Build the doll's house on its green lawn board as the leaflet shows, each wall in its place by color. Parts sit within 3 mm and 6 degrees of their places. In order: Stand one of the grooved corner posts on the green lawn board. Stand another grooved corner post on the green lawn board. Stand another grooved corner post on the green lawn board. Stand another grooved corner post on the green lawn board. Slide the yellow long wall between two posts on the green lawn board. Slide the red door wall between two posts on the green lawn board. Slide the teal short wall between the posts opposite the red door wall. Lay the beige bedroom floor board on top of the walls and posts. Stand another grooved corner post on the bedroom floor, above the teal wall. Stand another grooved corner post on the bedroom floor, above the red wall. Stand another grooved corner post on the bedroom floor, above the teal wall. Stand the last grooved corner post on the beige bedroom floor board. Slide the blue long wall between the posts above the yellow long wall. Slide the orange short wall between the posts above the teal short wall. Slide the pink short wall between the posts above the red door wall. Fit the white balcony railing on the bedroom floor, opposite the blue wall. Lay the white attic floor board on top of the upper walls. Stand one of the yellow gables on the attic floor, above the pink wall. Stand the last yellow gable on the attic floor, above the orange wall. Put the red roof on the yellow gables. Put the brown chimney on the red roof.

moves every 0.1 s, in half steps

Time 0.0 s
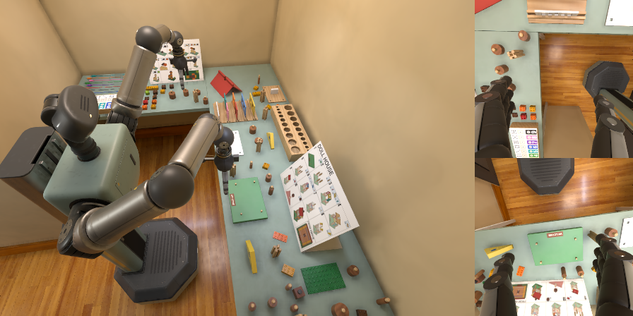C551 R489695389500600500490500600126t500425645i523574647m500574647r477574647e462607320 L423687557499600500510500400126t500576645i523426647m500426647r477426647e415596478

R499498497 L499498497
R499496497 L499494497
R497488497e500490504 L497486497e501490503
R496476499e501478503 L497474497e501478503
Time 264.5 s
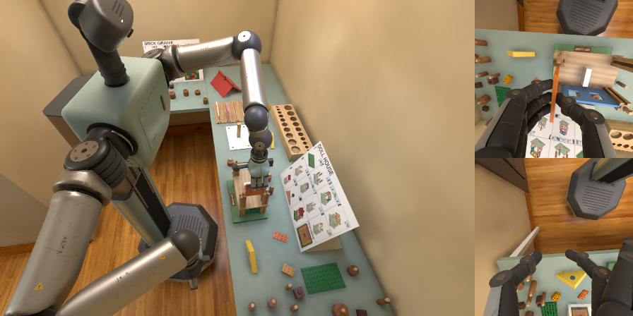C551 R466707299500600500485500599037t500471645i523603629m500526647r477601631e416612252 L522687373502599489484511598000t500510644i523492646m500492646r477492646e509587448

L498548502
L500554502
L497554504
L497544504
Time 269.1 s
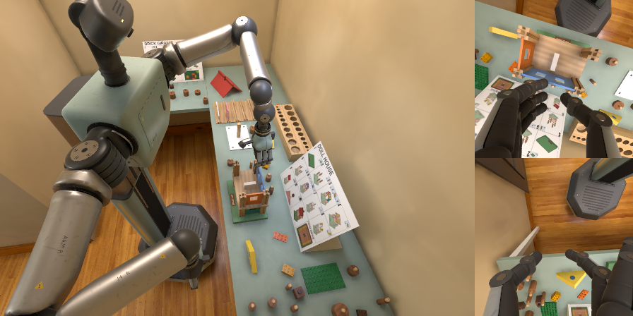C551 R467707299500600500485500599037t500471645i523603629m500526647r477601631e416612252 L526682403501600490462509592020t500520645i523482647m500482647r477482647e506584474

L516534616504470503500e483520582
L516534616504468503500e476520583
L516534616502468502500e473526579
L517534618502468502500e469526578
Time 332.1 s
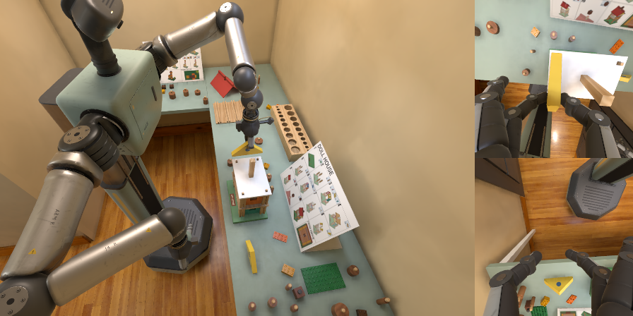C551 R456707313500600500484500599037t500471645i523602629m500526647r477601631e406612266 L514673414499600501517501401014t500516644i523422645m500485646r477411640e493575480

hold
hold
hold
hold
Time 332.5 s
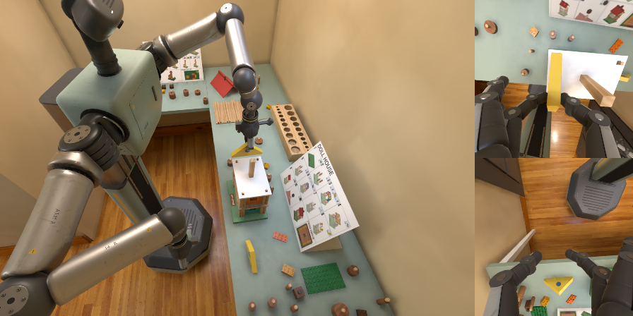C551 R456707313500600500484500599037t500471645i523602629m500526647r477601631e406612266 L514674414500600501517501401014t500516644i523422645m500485646r477411640e494576480

L503514505
L509530508500500502500
L507534507
L503528505
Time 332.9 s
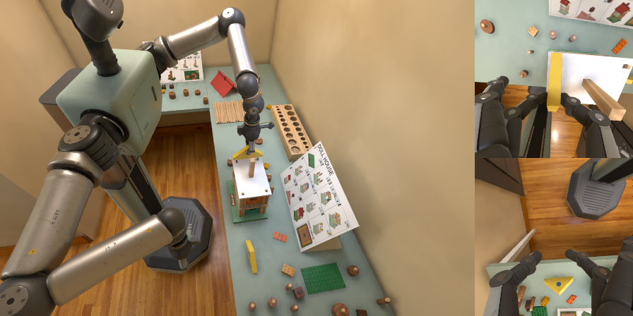C551 R456707313500600500484500599037t500471645i523602629m500526647r477601631e406613266 L515680415498600501516501401014t500516644i523422645m500485646r477411640e495579480

L497518504
L496508501
L498502502
hold
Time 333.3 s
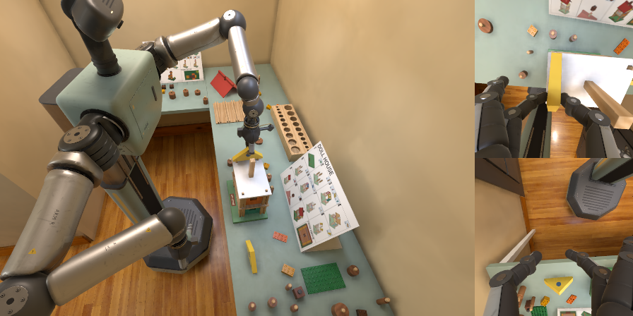C551 R456707313500600500484500599037t500471645i523602629m500526647r477601631e406613266 L515682415499600501517501401014t500516644i523422645m500485646r477411640e496581480

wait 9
L497498504
hold
hold
hold
L497500504
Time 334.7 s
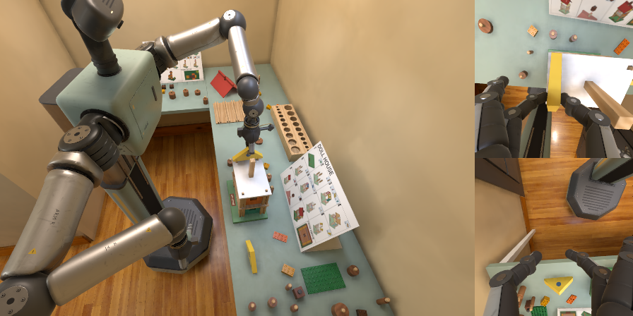C551 R456707313500600500484500599037t500471645i523602629m500526647r477601631e406613266 L515682415499600501517501401014t500516644i523422645m500485646r477411640e496581480

L498506502498500500500
L498510502
L498510502
L497508504
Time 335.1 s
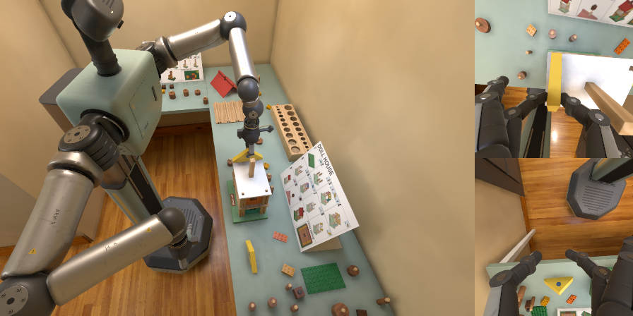C551 R456707313500600500484500599037t500471645i523602629m500526647r477601631e406613266 L515684415499600500517500401014t500516644i523422645m500485646r477411640e496582480

L497508504
L498510502
L498510502
L497510504
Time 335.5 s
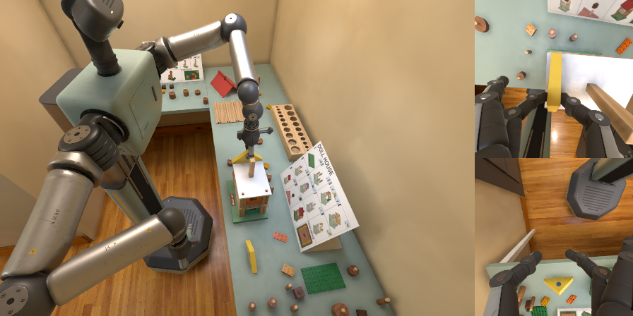C551 R456707313500600500484500599037t500471645i523602629m500526647r477601631e406613266 L515687415499600500517500401014t500516644i523422645m500485646r477411640e497584480

L497510504
L497498504
hold
hold
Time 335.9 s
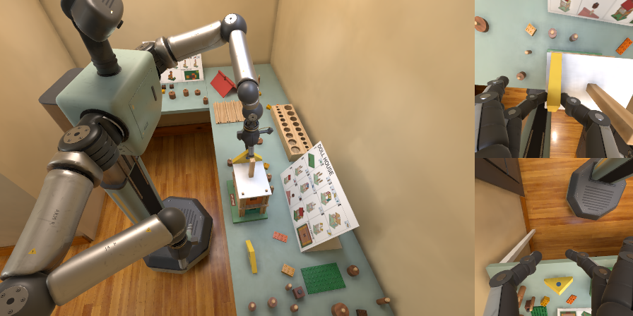C551 R456707313500600500484500599037t500471645i523602629m500526647r477601631e406613266 L515687415499600500517500401014t500516644i523422645m500485646r477411640e497584480

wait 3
Rm500501500 Lt500486494m500523490
Lt500495498m500508497
Lt500501500m500500501
Lm500499500
Lt500501500
Lm500500499
Lt500503500m500498499
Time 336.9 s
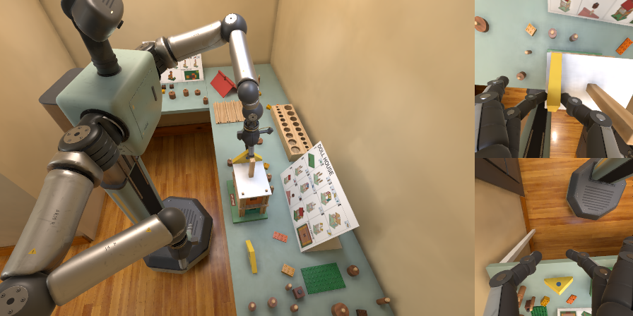C551 R456707313500600500484500599038t500471645i523602629m500527647r477601631e406613266 L515687415499600500517500401018t500519644i523422645m500483646r477411640e497584480

Lt500507500i500492496m500494500r500495497
Lt500508500i500484491m500493500r500493495
Lt500505501i500484490m500495501r500491493
R504500503500498500500 Li500485490
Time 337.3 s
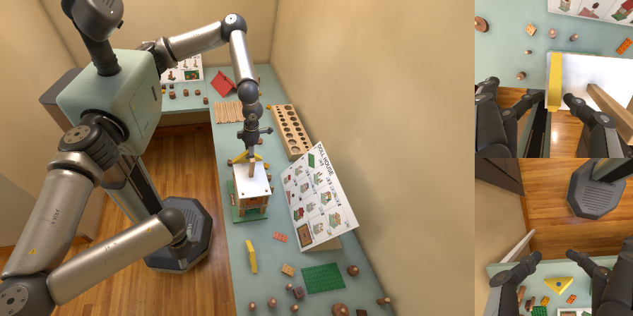C551 R456707313500600500484500599038t500471645i523602629m500527647r477601631e406613266 L515687415499600500517500401031t500525644i523409638m500477646r477406636e497584480

R525508506500484500500 Lr500493494
R553518513500468500500 Li500493495r500493494
R572526516500454500500 Lr500493494
R581530515500444500500 L502494502r500496496
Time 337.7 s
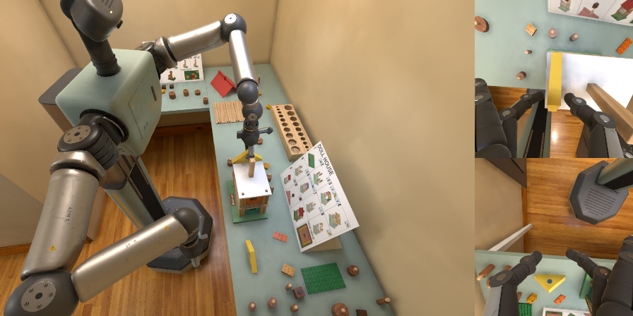C551 R466711315499600500463500593038t500471645i523602629m500527647r477601631e419612267 L515687415499600500517500401033t500526645i523399630m500476647r477399631e497584480

R581528515500440498500 L499466504i500499499
R576526517500438498500e581500525 L494438511500498500500
R568522515500438498500e576494529 L487438540500492500500i500498498
R568522515500438498500 L481456578500488500500
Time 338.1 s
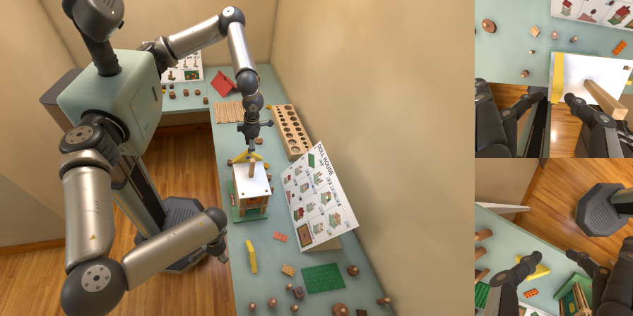C551 R484718318499600500425499566038t500471645i523602629m500527647r477601631e437611273 L515677418499600500519500402033t500526645i523399631m500476647r477398629e494579485

R570522516500440498500 L477494604500482500500
R572524516500438498500 L477526616500476500500
R574526516500438498500 L477542614500476500500
R575526514500440498500 L479540602500480500500e468526586
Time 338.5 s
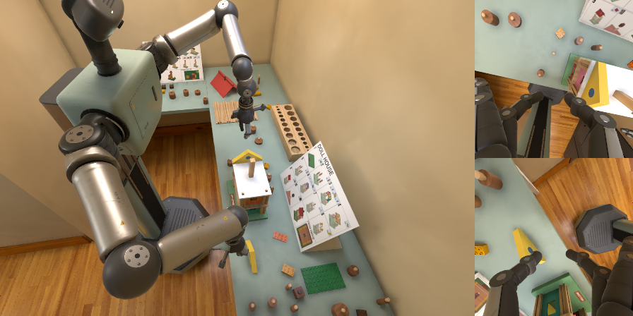C551 R500723321499600500403499526038t500471645i523602629m500527647r477601631e451613281 L510680442499600500535500406033t500526645i523399631m500476647r477398629e488582507

R569526511500446498500 L480536584500484500500e468520570
R565524511500452498500 L482534572500486498500
R553518509500462498500 L485532554500488500500
R541514509500472498500 L490530539500492500500
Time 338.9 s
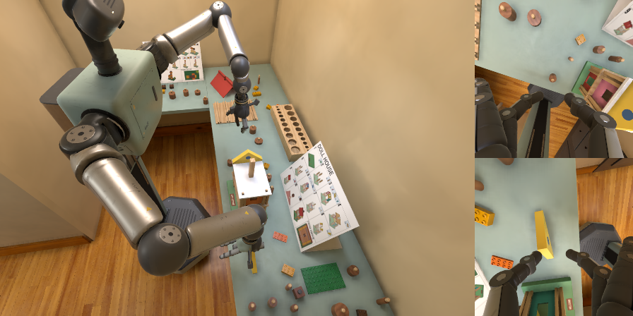C551 R513728323500600500400500493038t500471645i523602629m500527647r477601631e462615290 L507687456500600499544499410033t500526645i523399631m500476647r477398629e481587521

R527510507500484498500 L494526521
R518506503498490500500 L496518510
R508500499 L497508504
R502498500
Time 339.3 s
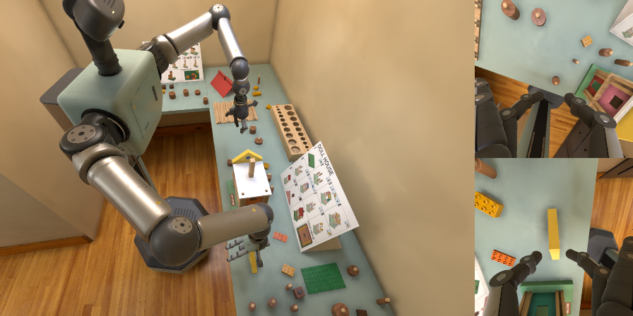C551 R519731325499600500402499481038t500471645i523602629m500527647r477601631e466616294 L506693461500600499546499411033t500526645i523399631m500476647r477398629e480590523

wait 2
L498498500
hold
L498498498
hold
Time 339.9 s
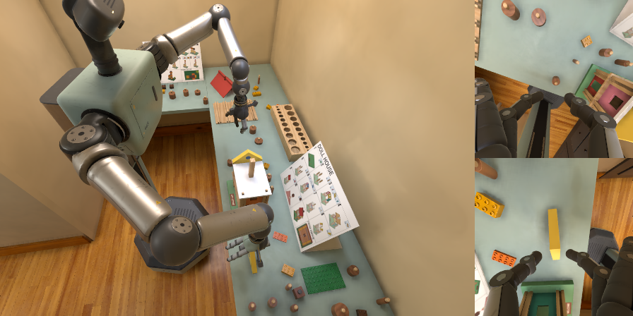C551 R519730325500600500402500481038t500471645i523602629m500527647r477601631e466616294 L506692461500600499546500411033t500526645i523399631m500476647r477398629e481590523

hold
hold
R496516499t500503500m500497500r500502498
R494534499500500498500t500505499m500492498r500501499
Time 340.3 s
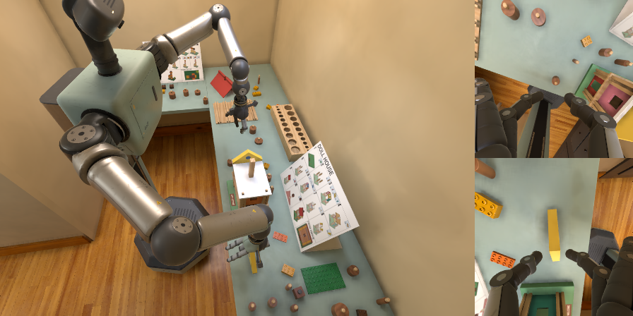C551 R519733324500600500402500481035t500473645i523602629m500526647r477600631e466617294 L506692461500600499546499411033t500526645i523399631m500476647r477398629e481590523

R494536499t500501500m500499500r500502498 L498500500
R496530497t500503499m500497499
R498520500t500500501m500501501r500504496
R496512499500498500500t500500501e507504509
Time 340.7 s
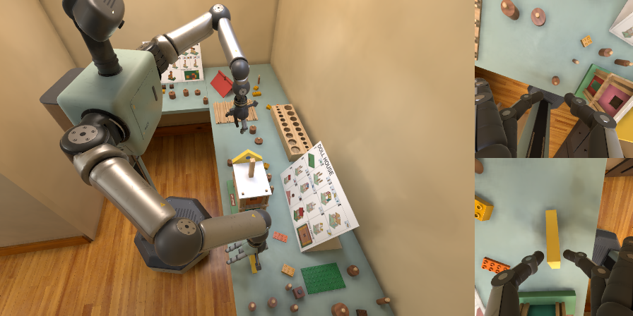C551 R519739324500600500402500481031t500475645i523602629m500523646r477600632e467621295 L506693460500600499546500411033t500526645i523399631m500476647r477398629e481590523

Rm500501501
R498500502
Rt500500499
L498498500
Rt500503500m500498500r500503497
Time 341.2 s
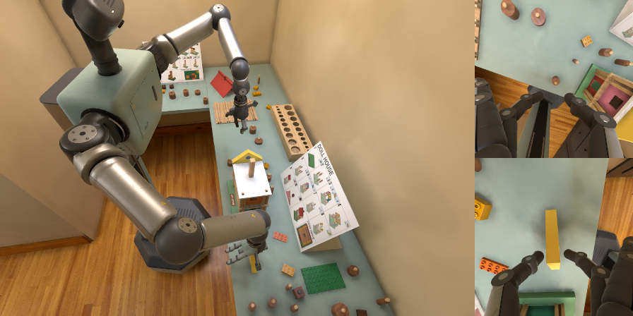C551 R519740324500600500402500480032t500474645i523602629m500524647r477600632e467621296 L506693460500600499546500411033t500526645i523399631m500476647r477398629e481590522

Rt500505500m500495500
R498498500m500495500
Rt500505500m500495500r500503497
Rt500505500m500495500
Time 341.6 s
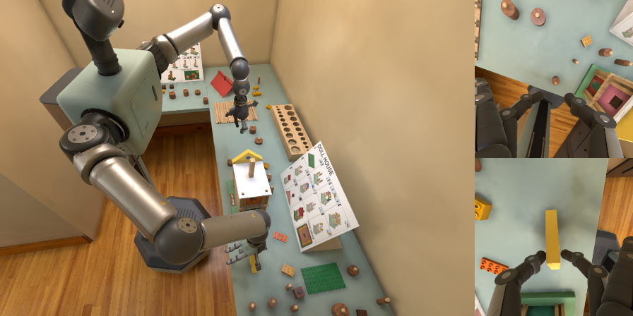C551 R519740324500600500402500480022t500479645i523602629m500519647r477599632e467621296 L506693460500600499546500411033t500526645i523399631m500476647r477398629e481590522

Rt500505500m500495500
Rt500505500m500494500
Rt500504499m500493498r500503497
Rt500511495i500497502m500482492r500501499
Rt500519491i500494505m500472485r500498502
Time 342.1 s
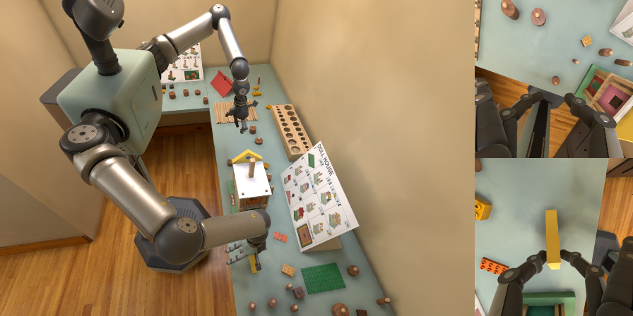C551 R519740324500600500402500480015t500482645i523601630m500515647r477598633e467621296 L506693460500600499546500411033t500526645i523399631m500476647r477398629e481590522

R498494500t500520490i500494505m500470483r500495504
R498466500t500521490i500494505m500469483r500494504
R500436502t500520491i500494505r500494504
R500408502i500493505r500495504
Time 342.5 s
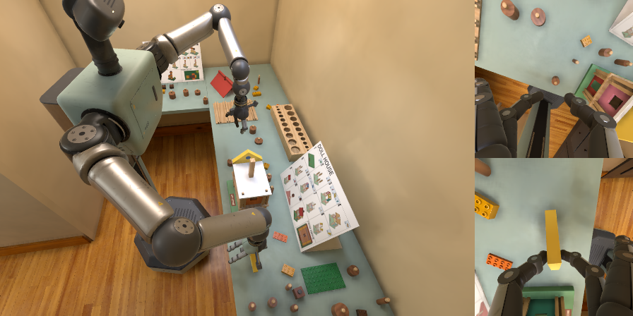C551 R519733324501600500402501480013t500484644i523594636m500515646r477591638e466617294 L506693460500600499546500411033t500526645i523399631m500476647r477398629e481590522

R498392502i500493505r500493504
R498384502
R498384502e486438490
R500392510502490500500i500499500r500496502e490438498
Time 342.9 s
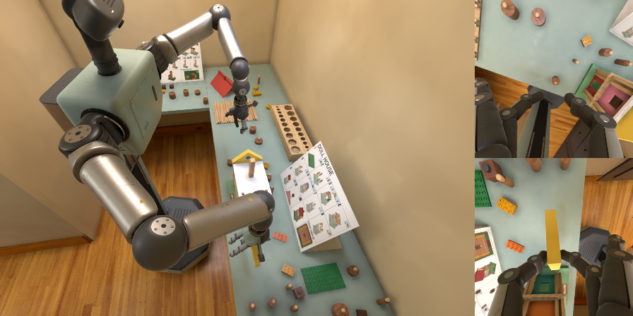C551 R519709324501600500402501480013t500484644i523588641m500515646r477584642e461604289 L506692460500600499546500411033t500526645i523399631m500476647r477398629e481590523

R501398520500478500500i500501500r500495502e497448506
R501416529500466502500i500499500e508460515
R502436539500456502500i500496502r500496502e515464523
R501452545500452502500e520470528
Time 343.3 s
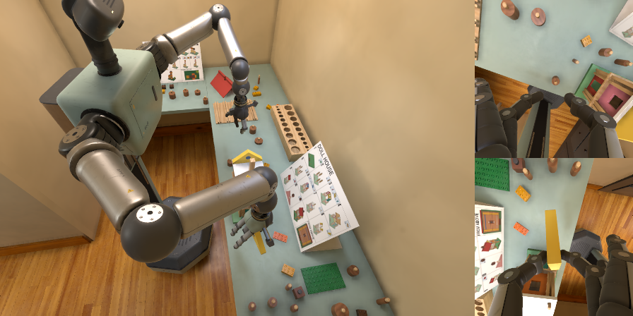C551 R519691330501600500410501457013t500484644i523586641m500515646r477579644e461594291 L506693460500600499546500411033t500526645i523399631m500476647r477398629e481590522

R502462547500452500500i500495502e520474528
R502470551500450500500
R500476551500452500500i500496502
R502478551500452500500i500496502
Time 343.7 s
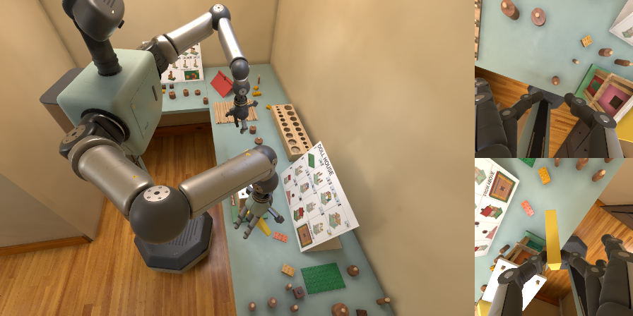C551 R520684341500600500431500427013t500484644i523581644m500515646r477578645e465589297 L506693460500600499546500411033t500526645i523399631m500476647r477398629e481590522

R502480551500452500500
R502480551502452500500
R502480551502452500500
R501480553500452500500
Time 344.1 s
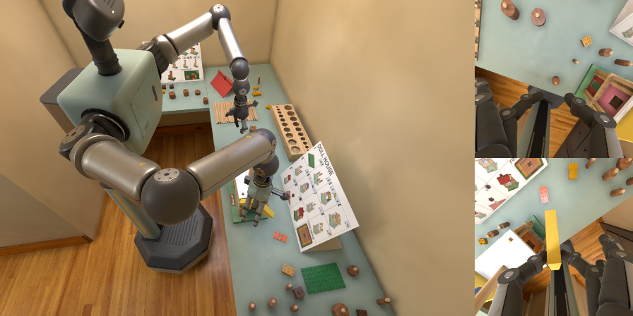C551 R521680352500600500462500407013t500484644i523578645m500515646r477578645e469585304 L506693460500600499546500411033t500526645i523399631m500476647r477398629e481590522

R501480553500452500500
R503478557500452500500e520476548
R503478557500454500500
R501480553500460500500
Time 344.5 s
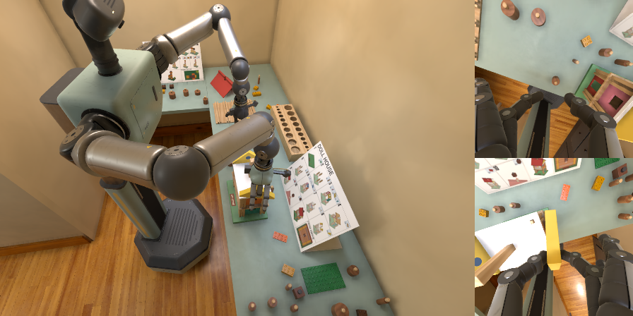C551 R522676364500600499498499400013t500484644i523578645m500515646r477578645e473580313 L506693460500600499546500411033t500526645i523399631m500476647r477398629e481590522

R499482544502468500500
R499486532502478500500
R499490520500488500500
R499494508500494498500
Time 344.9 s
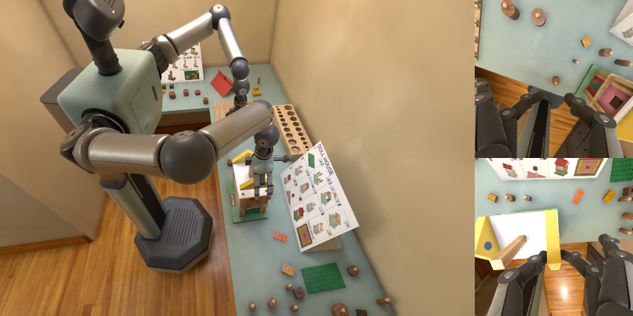C551 R522673372499600500515500401013t500484644i523578645m500515646r477578645e475578319 L506693461500600499546499411033t500526645i523399631m500476647r477398629e481590522

hold
hold
hold
hold
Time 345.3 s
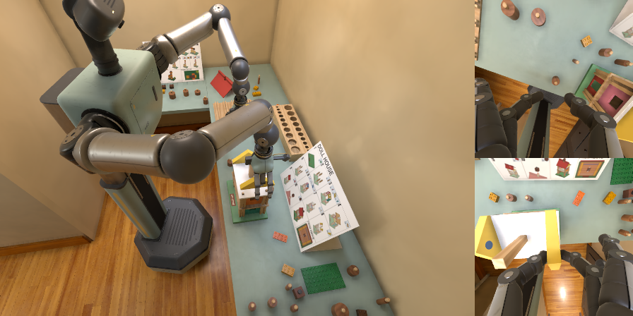C551 R522673372500600500517500401013t500484644i523578645m500515646r477578645e475578319 L506693460500600499546499411033t500526645i523399631m500476647r477398629e481590522

R492516501496502499500
R486534500492502499500
R488536498
R494530499498500498500
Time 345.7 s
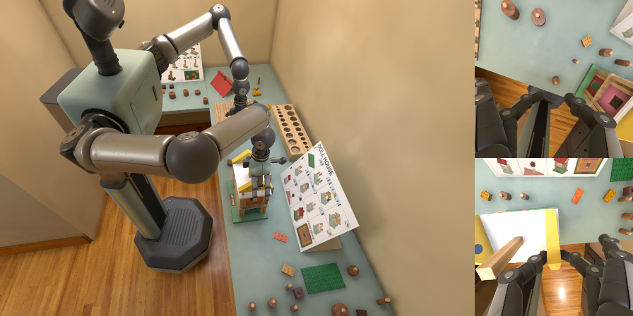C551 R521679372501600496516496401013t500484644i523578645m500515646r477578645e477580320 L506693461500600499546499411033t500526645i523399631m500476647r477398629e481590523

R496520497
R496510497
hold
hold
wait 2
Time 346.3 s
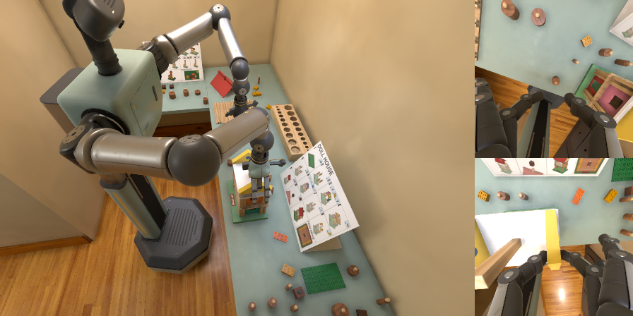C551 R521682372501600496516496401013t500484644i523578645m500515646r477578645e478582320 L506693461500600499546499411033t500526645i523399631m500476647r477398629e481590523

hold
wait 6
R498502500
R498506502498500502500
R498510502
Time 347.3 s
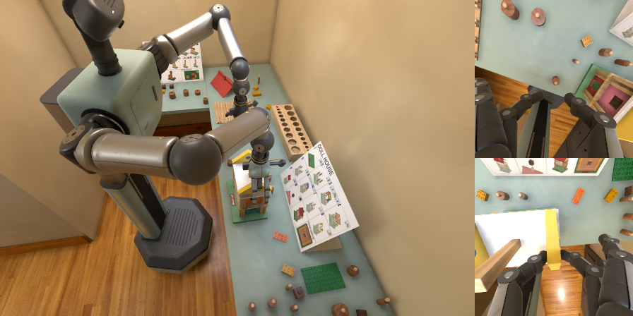C551 R521683373501600495516495401013t500484644i523578645m500515646r477578645e478582321 L506693460500600499546499411033t500526645i523399631m500476647r477398629e481590523

R498510500500500500500
R496508499
R496508497
R496510497
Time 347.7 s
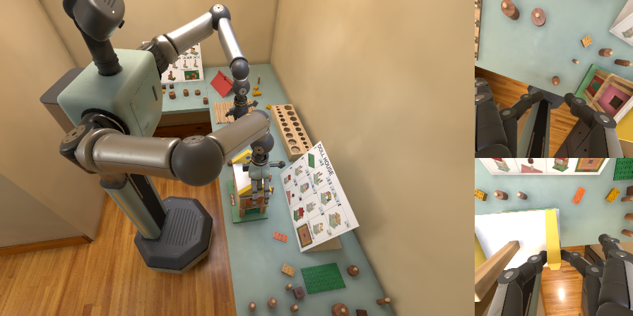C551 R521685372501600496516495401013t500484644i523578645m500515646r477578645e479584321 L506693461500600499546499411033t500526645i523399631m500476647r477398629e481590522

R496510499
R498508500
R498498500
hold
hold
